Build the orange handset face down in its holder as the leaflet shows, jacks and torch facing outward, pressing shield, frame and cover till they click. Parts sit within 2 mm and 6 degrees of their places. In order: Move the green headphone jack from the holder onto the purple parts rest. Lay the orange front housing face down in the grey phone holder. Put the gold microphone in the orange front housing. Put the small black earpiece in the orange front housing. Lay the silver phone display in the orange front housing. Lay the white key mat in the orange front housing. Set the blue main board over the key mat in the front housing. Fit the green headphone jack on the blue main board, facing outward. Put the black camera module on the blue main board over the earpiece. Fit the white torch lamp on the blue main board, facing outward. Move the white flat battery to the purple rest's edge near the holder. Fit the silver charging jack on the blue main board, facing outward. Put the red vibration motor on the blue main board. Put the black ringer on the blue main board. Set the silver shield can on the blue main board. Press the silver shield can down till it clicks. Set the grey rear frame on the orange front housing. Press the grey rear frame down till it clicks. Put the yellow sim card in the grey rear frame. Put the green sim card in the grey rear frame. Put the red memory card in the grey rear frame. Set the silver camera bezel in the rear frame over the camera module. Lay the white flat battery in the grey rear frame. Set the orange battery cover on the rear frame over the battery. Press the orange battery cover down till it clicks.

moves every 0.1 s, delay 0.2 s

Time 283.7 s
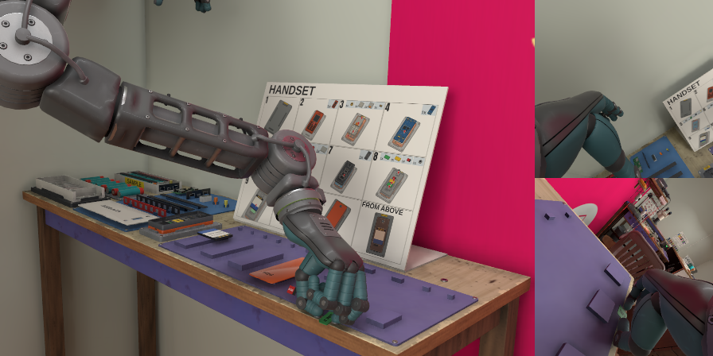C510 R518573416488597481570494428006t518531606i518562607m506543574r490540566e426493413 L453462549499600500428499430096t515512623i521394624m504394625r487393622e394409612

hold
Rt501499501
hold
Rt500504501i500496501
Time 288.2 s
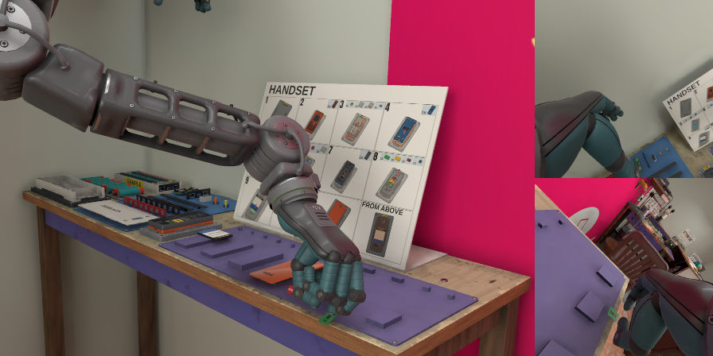C510 R517570415489598485570497429005t518532606i518562608m506543573r490540566e423491411 L453462548499600500428499430096t515512623i521394624m504394625r487393622e394409612

R503503502496498502500
R505505504493497504500
R505506504495498503500
R502507502
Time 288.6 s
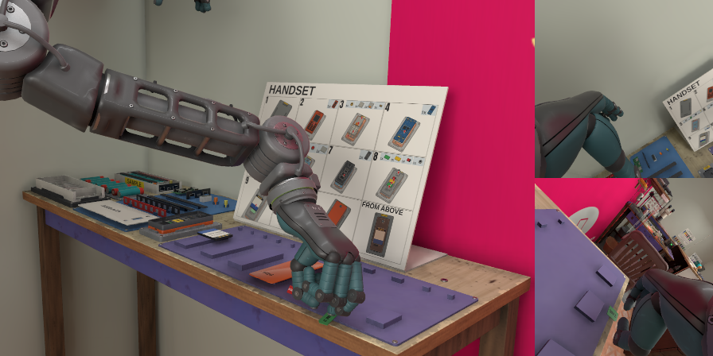C510 R517570415488598483571496429005t518532606i518562608m506543574r490540566e424492411 L453462548499600500428499430096t515512623i521394624m504394625r487393622e394409612

R500507500
R500505501
hold
R500501500
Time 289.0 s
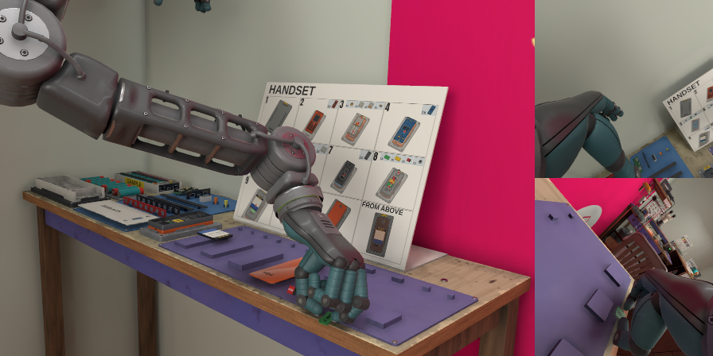C510 R518573416486597478572495431005t518532606i518562608m506543574r490540566e427493413 L453462549499600500428499430096t515512623i521394624m504394625r487393622e394409612

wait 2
Rt500505500i501495500
hold
Ri500495500
Rt500499499i500499499
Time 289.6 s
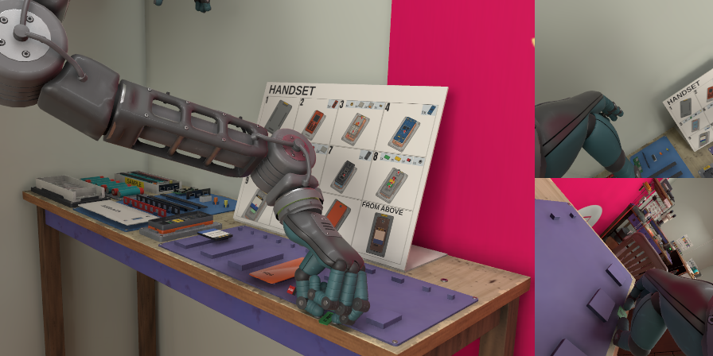C510 R518573416486597478572495431004t517533606i518562608m506543574r490540566e427493413 L453462549499600500428499430096t515512623i521394624m504394625r487393622e394409612

Rt500501498i500497498m500500498r500500498
Rt501502497i501496497m500500497r500500497
Rt501503498i501496498m500500497
Rm500500497r500500497
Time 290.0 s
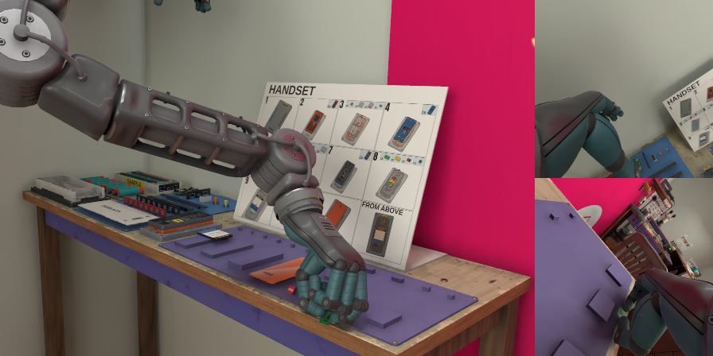C510 R518573416486597478572495431002t517534606i518559608m506543574r490540566e427493413 L453462549499600500428499430096t515512623i521394624m504394625r487393622e394409612

Rt500502499i500497499m500500497r500500497
Ri500498499m500500497
Rm500501498r500501498
hold
